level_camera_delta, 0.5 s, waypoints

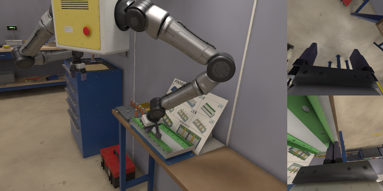R 36 542 952, -23 88 42, -88 0 -48, 1. L -445 414 1427, 0 100 0, 85 0 -52, 94. Base. Camera 625, 1 35 94, 100 -3 0

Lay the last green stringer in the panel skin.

R501510500500500500499 L500500500 B500500500
